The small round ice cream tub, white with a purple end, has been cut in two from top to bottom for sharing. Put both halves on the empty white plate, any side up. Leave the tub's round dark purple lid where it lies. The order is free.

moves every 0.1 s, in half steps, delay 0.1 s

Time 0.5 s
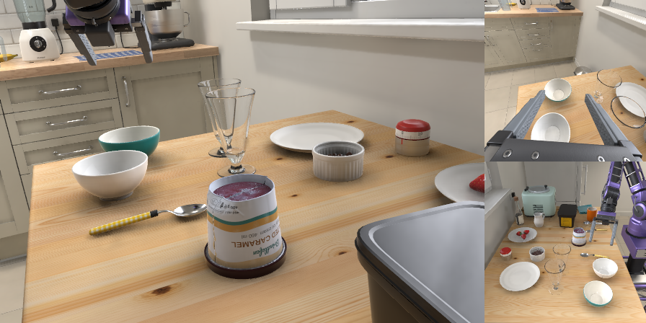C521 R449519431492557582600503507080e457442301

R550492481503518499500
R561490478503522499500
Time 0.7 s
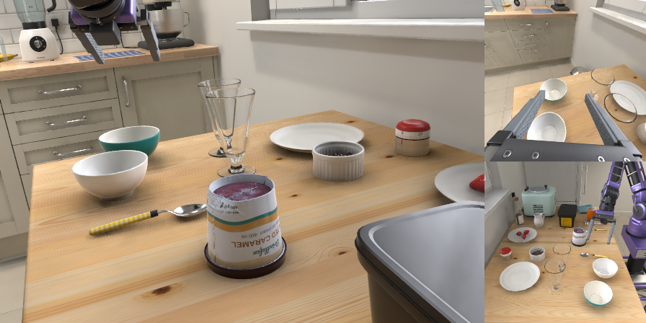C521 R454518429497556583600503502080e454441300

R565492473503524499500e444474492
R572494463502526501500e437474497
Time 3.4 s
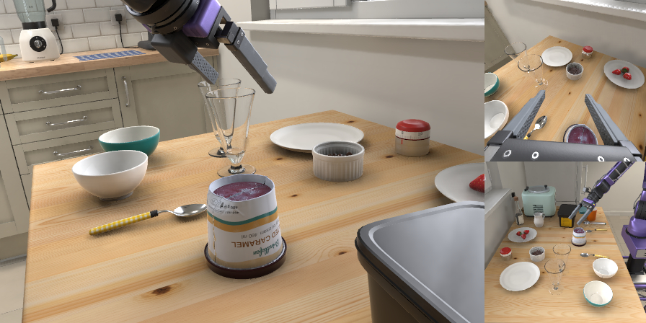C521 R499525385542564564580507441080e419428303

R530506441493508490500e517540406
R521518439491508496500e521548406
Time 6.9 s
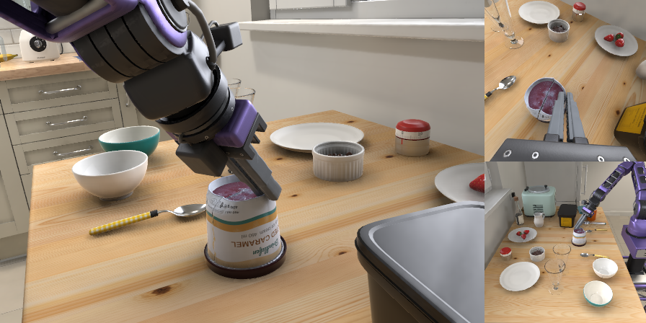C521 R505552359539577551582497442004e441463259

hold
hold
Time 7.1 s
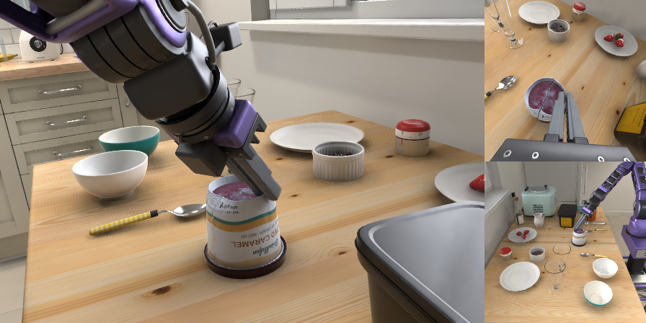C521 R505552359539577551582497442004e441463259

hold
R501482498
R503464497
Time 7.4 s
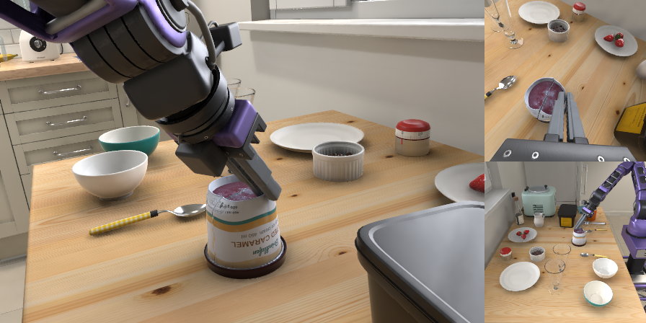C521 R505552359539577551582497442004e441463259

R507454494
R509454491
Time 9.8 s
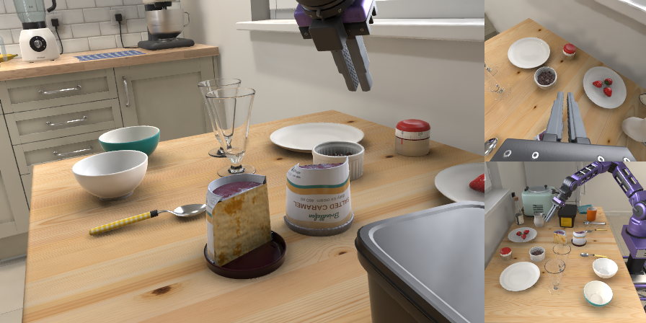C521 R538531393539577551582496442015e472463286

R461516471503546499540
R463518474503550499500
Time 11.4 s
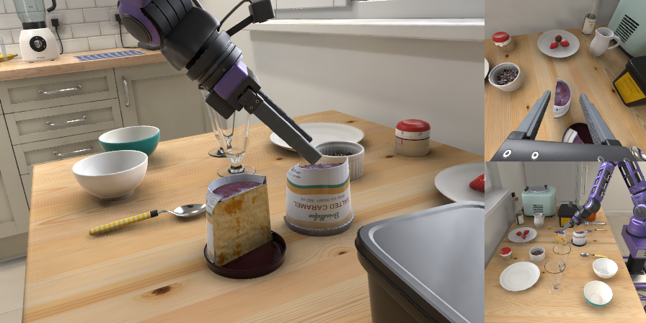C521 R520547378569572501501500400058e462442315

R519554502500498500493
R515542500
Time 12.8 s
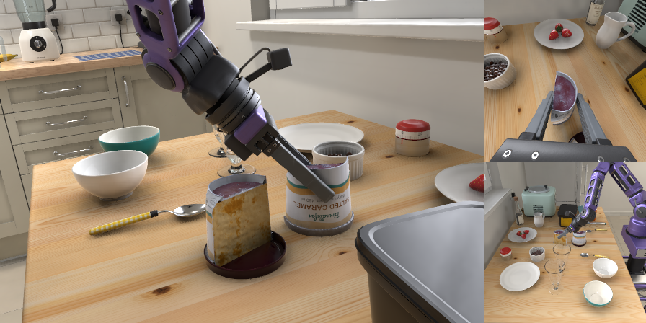C521 R524561379569573501502500400043e475453316

R500454500
R500442500
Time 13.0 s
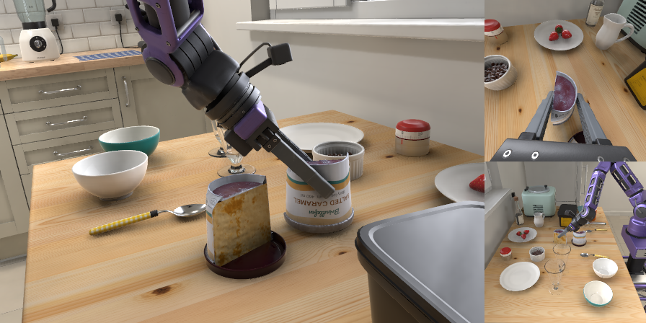C521 R524558379568573501502500400043e473451316

R502446501
R500466500
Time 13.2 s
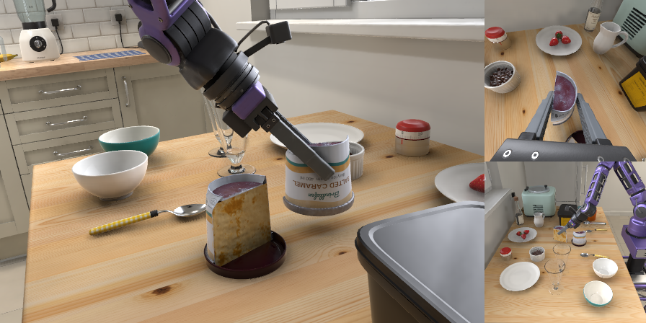C521 R524552379568573501502500400043e468447315

R500488500
hold
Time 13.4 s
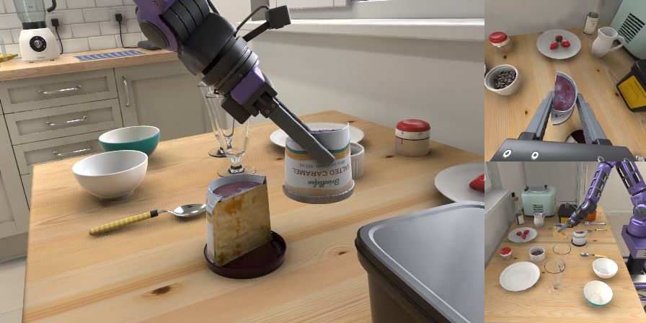C521 R524549379568573501502500400043e465444314

hold
R511486525500498500500
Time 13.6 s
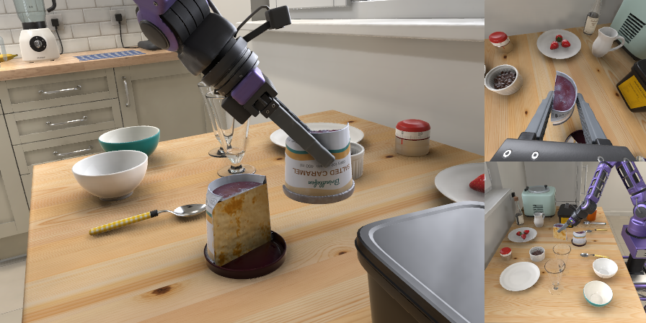C521 R524549379568573501502500400043e465444314

R523474555500494500500
R529468584500484500500
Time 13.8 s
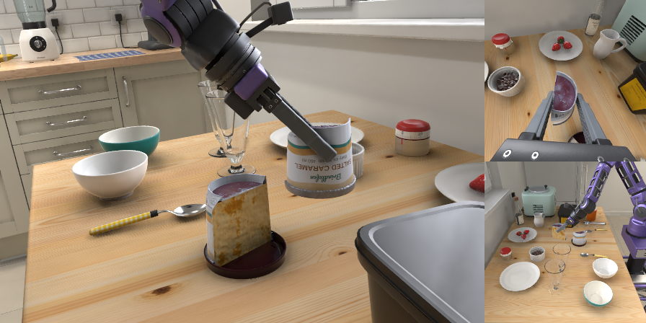C521 R525548381568573502502500400043e465444315

R533468599501476498500
R534472608501470498500e528522530
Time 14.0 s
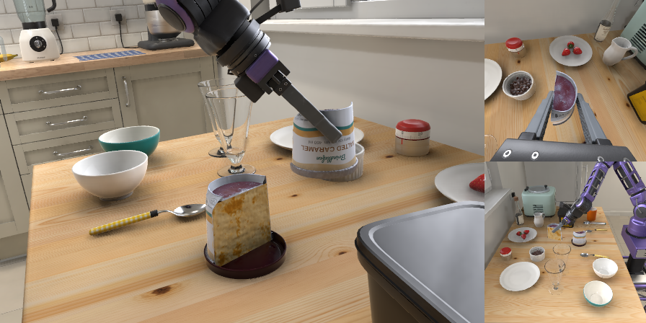C521 R529544392568573507510500400043e467446318

R531478609500464500500e530526530
R527484607500460500500e533530524
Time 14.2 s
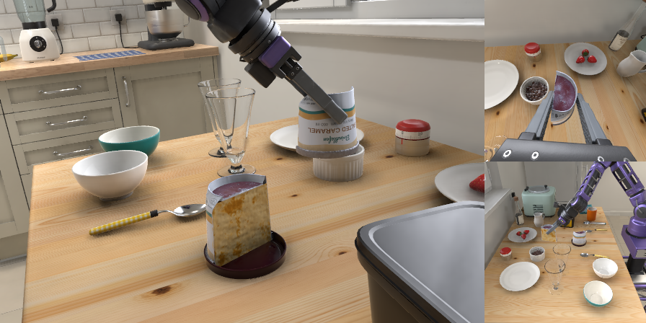C521 R532541404567573514521500402043e470448321

R525488602501460498500e534534522
R523494599501460498500e534538522
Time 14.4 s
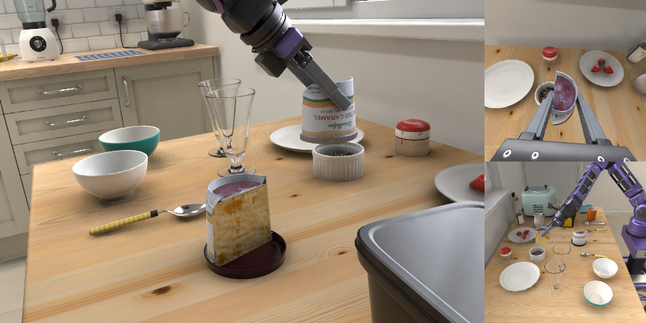C521 R535540416564573524536500407043e474452324

R520496595502460501500
R520502591502462501500
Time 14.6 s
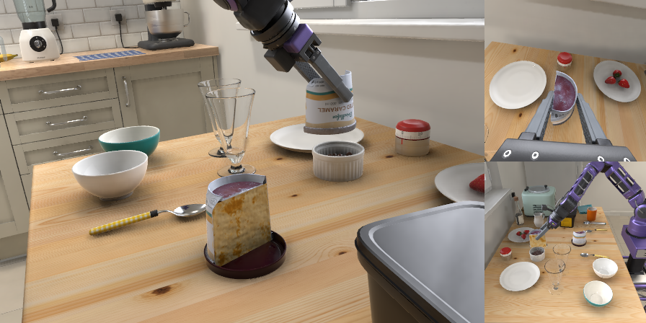C521 R538540426560573533549499413043e478456327

R519506588501462498500
R517512587501460498500
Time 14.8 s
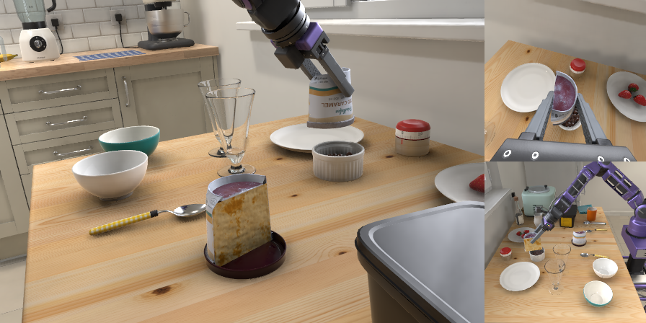C521 R540540436554573541560500420043e482461330

R515518586502460501500
R515528586502460501500
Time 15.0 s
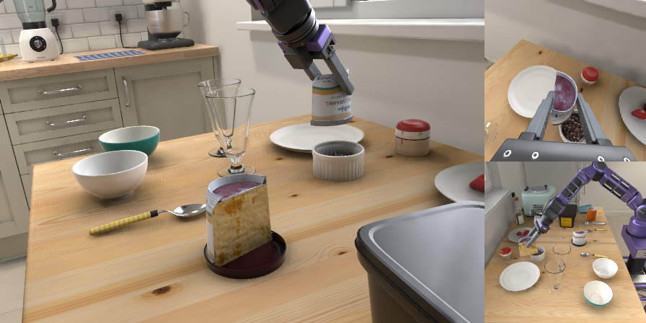C521 R542542445548573549572500430043e486467333

R514538584501462498500
R514550575501468498500
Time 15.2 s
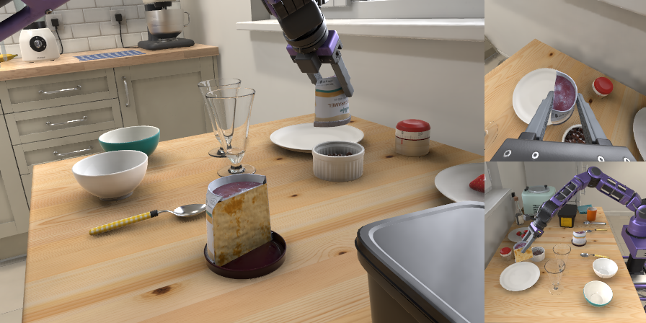C521 R543545455540573555581500442043e490476337

R512558560501474498500
R508552539502482501500
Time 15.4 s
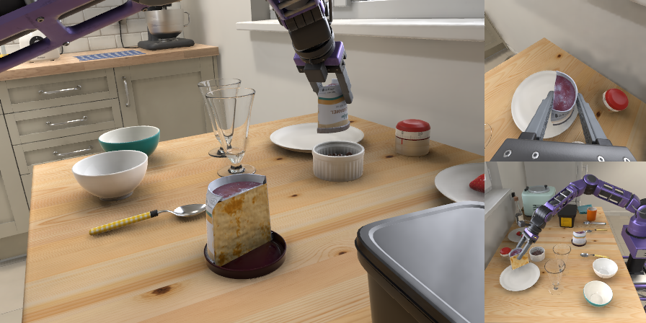C521 R544549461535573558586500449043e493485342

R504536520502492501500e512554512
R503524508e510542502
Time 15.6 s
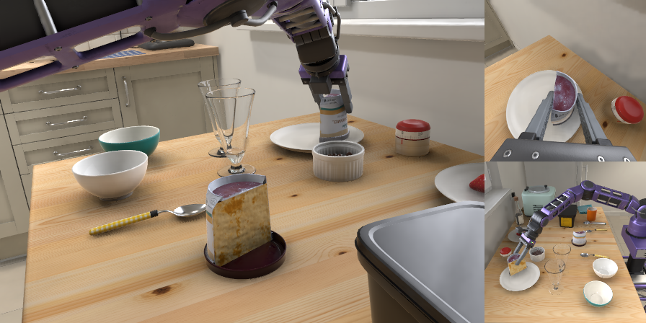C521 R546556466530573561590500456043e495493345

R501516503e506526501
R502506501
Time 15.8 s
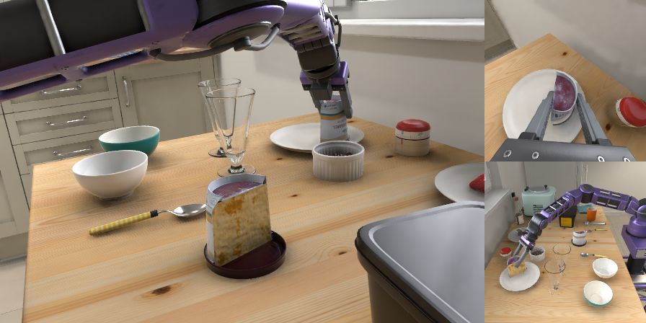C521 R546559467530573562590500456043e496498346

R500502500
R500502500500498500500
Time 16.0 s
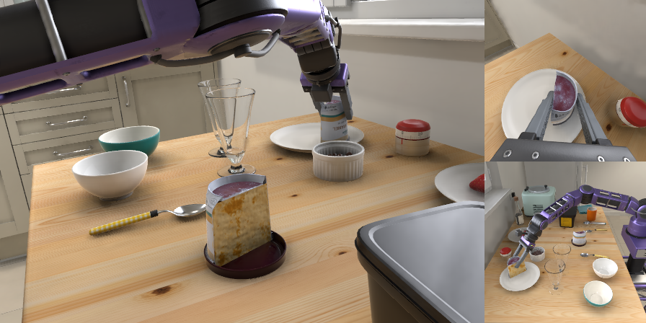C521 R546559467530573562590500456043e496499346

hold
hold
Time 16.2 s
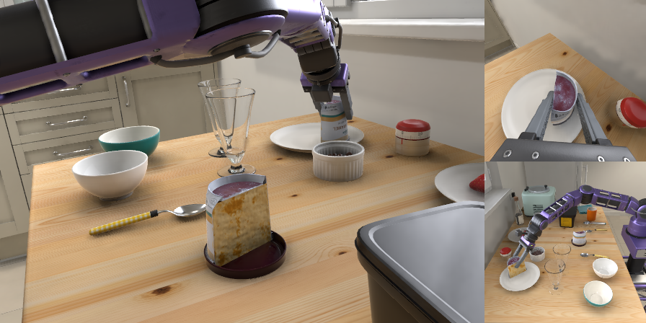C521 R546559467530573562590500457043e496499346

R500502500500500500511
hold
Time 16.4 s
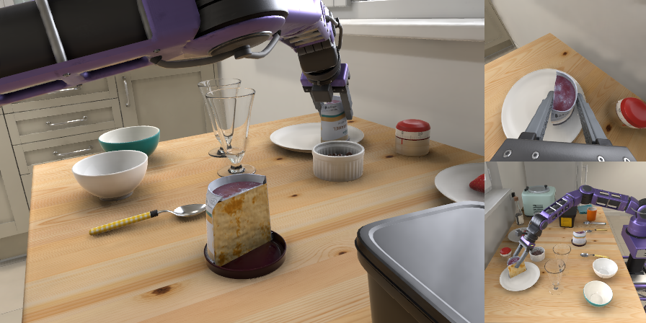C521 R546559467530573562590500457043e496499346

hold
hold
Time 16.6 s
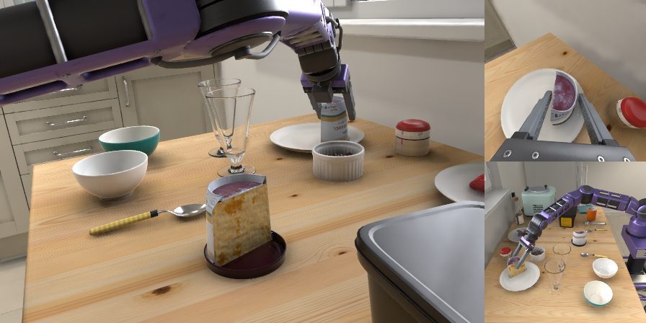C521 R546560467530573562590500457054e496500346

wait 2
R494474489499502502500
R488448473497504501500
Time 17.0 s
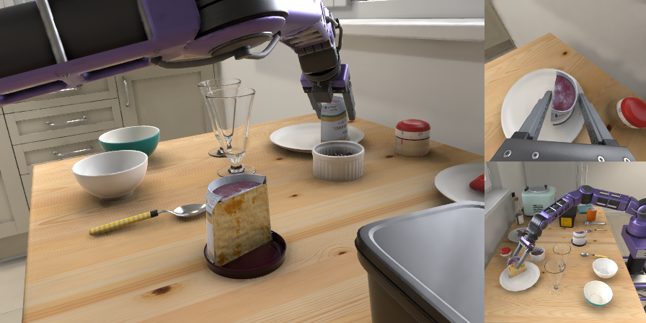C521 R546560467530573562590500457054e496500346

R478436448497508503500
R470442427494510504509
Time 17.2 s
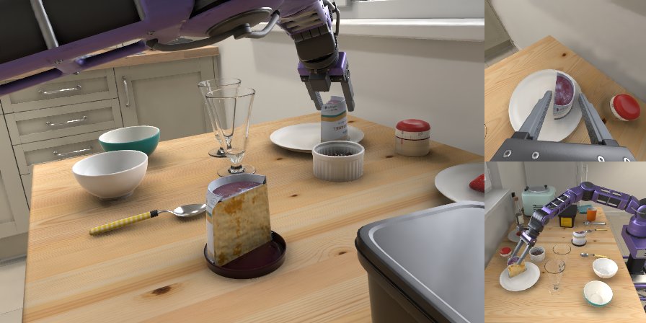C521 R544552463531574560589500455054e496495343

R464452411493512506500
R460464406492514507500
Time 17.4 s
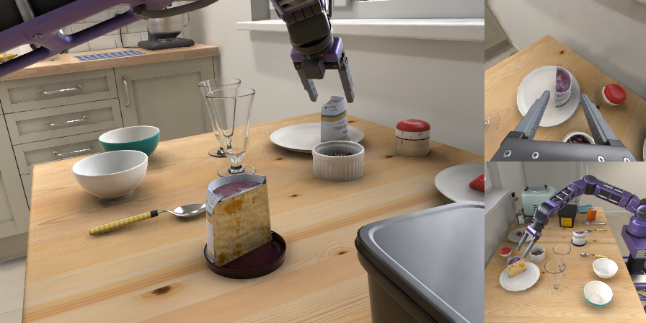C521 R541546454532575558587500451063e495487336

R459474404492516507500
R457478403492516507500
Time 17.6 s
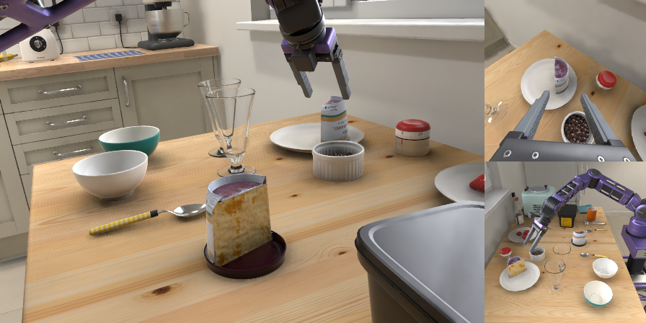C521 R536543444533578554584501446063e493480328

R456486400492514507500
R454490399492514507500
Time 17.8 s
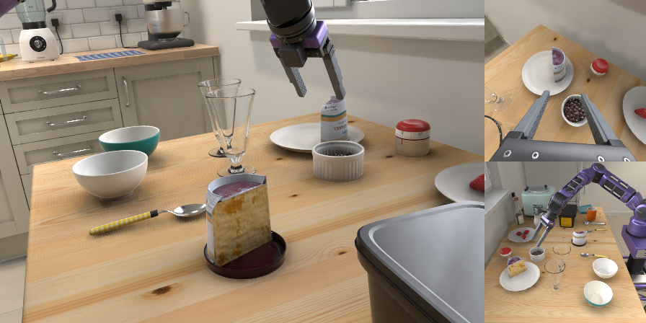C521 R532541433535580550581502441063e490473320

R452492399490514507500
R451494400490514507500e454458432
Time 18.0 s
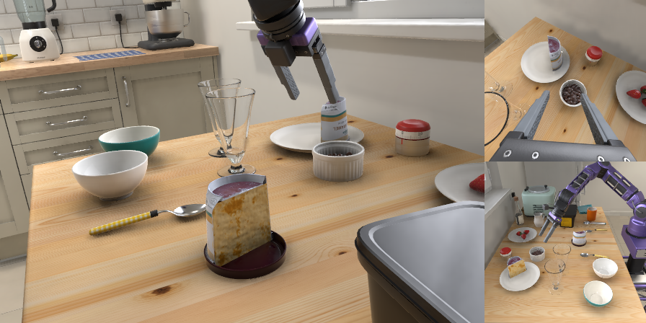C521 R527540422535582546578502437063e485467312

R449498401492514507500e451464431
R449500401493514506500e447466434
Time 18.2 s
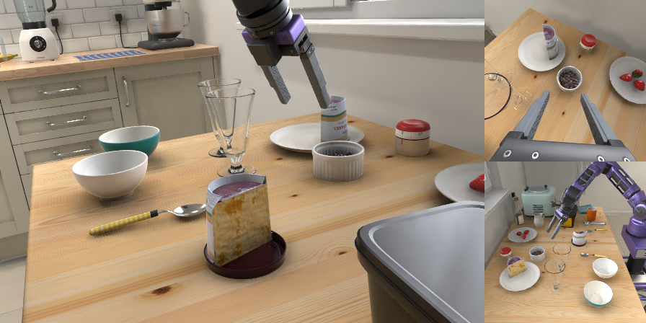C521 R521539411536584541574501433063e480462305

R448502403493512506500e442468436
R446506402493512506500e439470437
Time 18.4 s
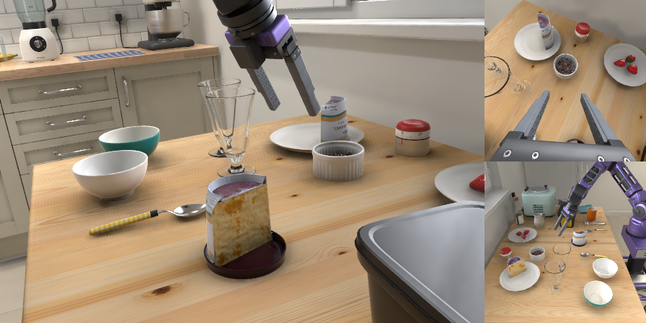C521 R516539401537585537571501429063e474459297

R443508405495512506500
R441508409495510506500
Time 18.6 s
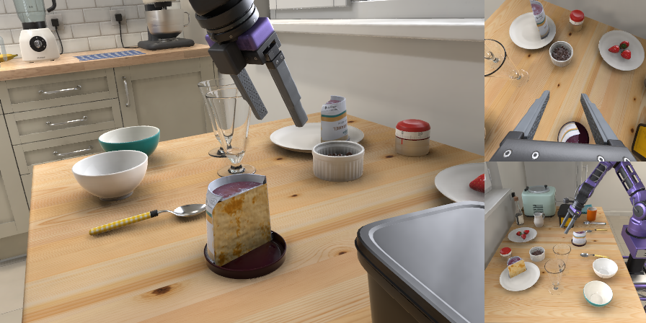C521 R510540390537587534568500426063e467455290

R440512411496508505500
R439516417496506505500e435498437
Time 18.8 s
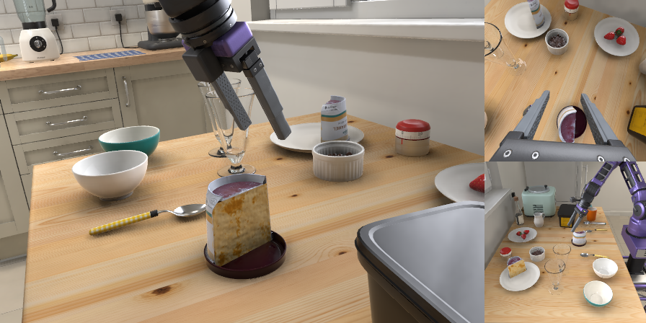C521 R503541380536588531565500424063e460453283

R444514430497504503500e442506444
R455512450e456508457
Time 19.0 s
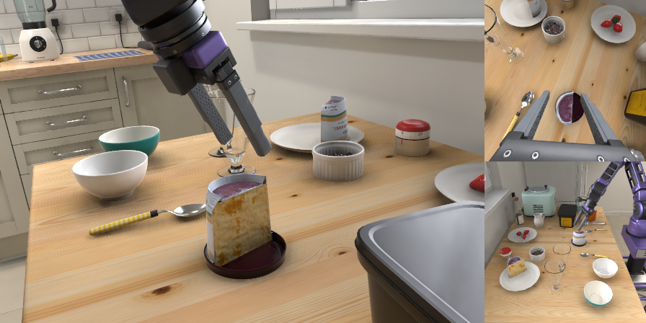C521 R497543372536589529563500423063e452452276

R473508472499502502500e475506477
hold
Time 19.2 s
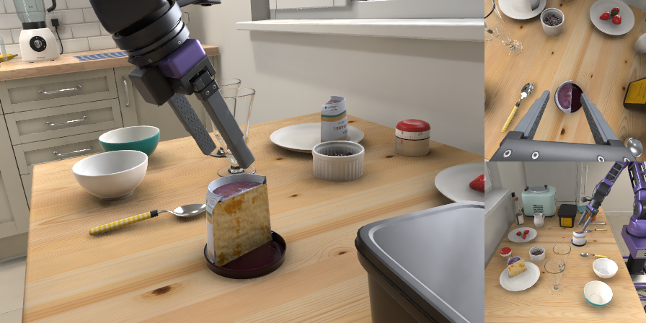C521 R492544367536589529563500422063e447453271

hold
hold
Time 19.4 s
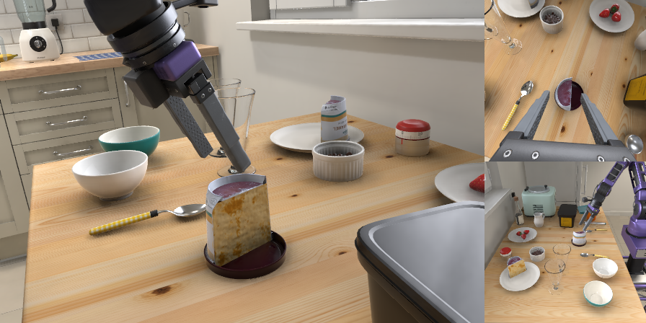C521 R492544366536589529562500422063e446453270

R501528503499498502494
R504556506
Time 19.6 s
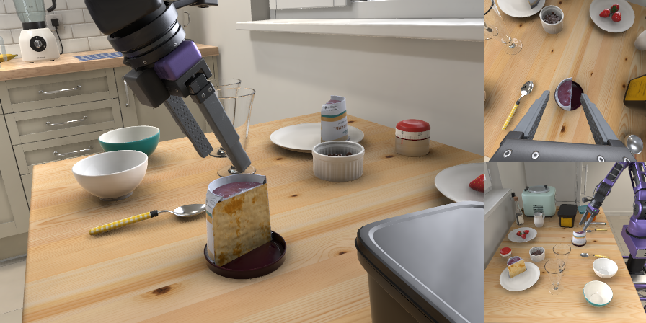C521 R492544367535589529562500422063e446453270

R507564510e544500534
R507556508500500500494e546510528
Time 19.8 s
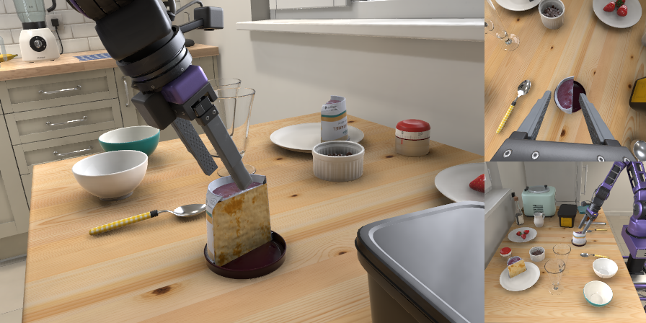C521 R493552367535589528563500422057e449453273

R508542506e537512519
R505528504e525510514
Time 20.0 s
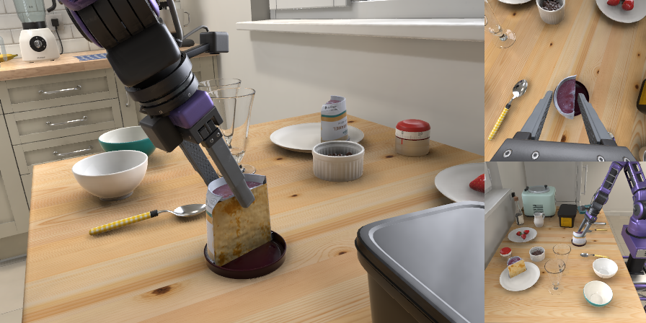C521 R494557368534589528563500422051e455454276

R501514503e513506506
Re504502502
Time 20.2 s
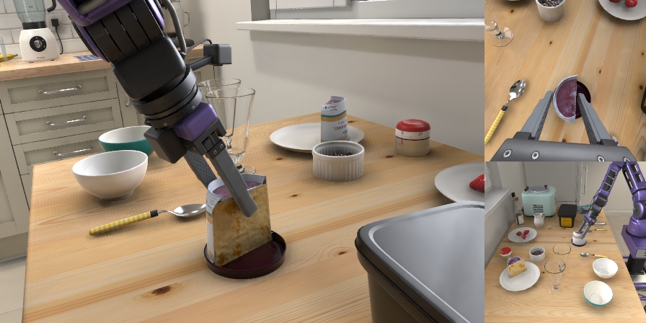C521 R494560369534589528563500422051e457455278

hold
R500500500500500500494
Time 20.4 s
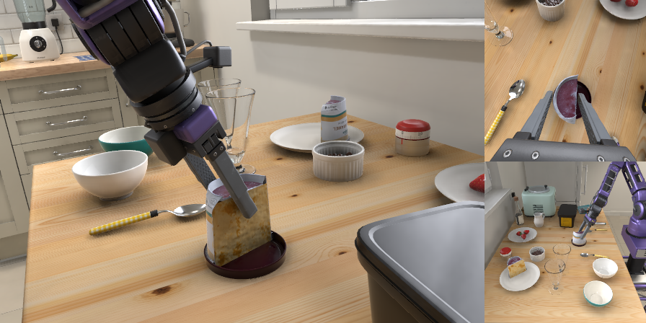C521 R494560369535589528563500422051e458455278

hold
R500500500500500500494
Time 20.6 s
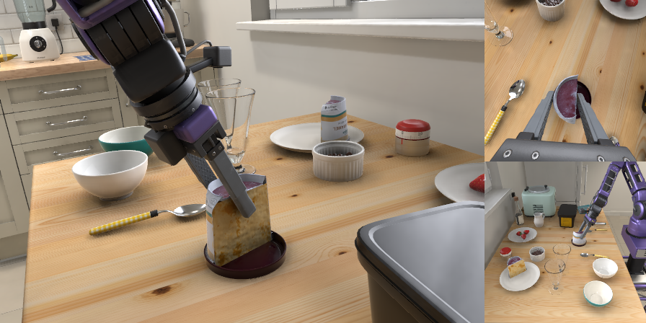C521 R494560369535589529563500422045e458455278

hold
R500500500498500499494
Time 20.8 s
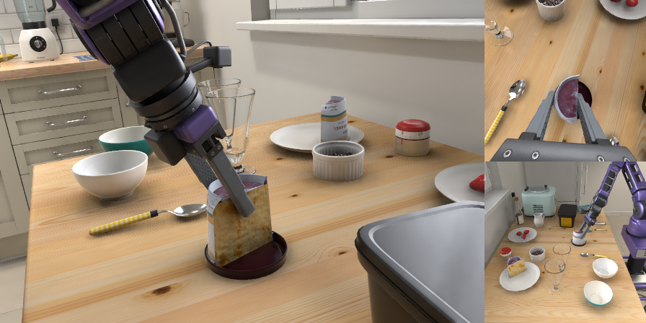C521 R494560369535589529563500422042e458455278

hold
R500500500500500500500
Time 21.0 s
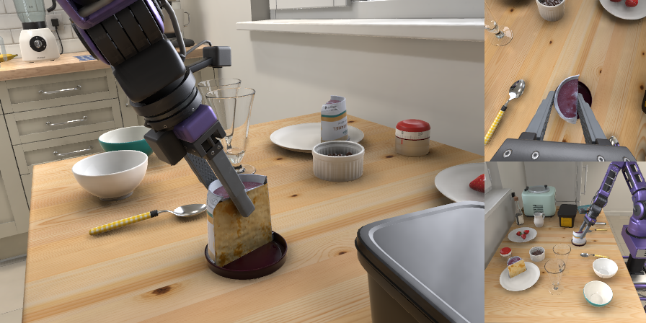C521 R494560369535589528563500422042e458455278

hold
hold
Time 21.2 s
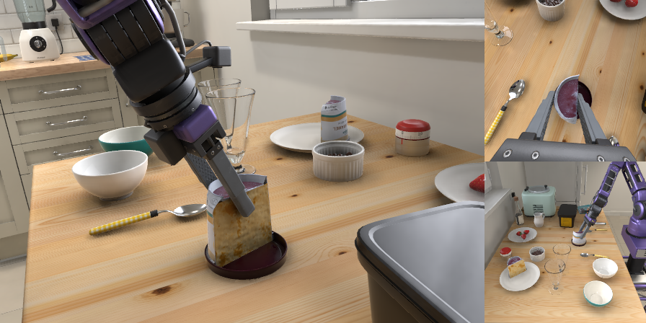C521 R494560369535589528563500422042e458455278

R500478500
R503456499
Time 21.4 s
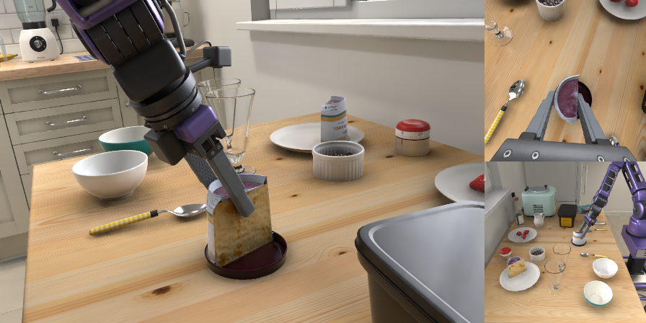C521 R494560369535589528563500422042e458455278

R503444499e460484486
R500446500e466492482
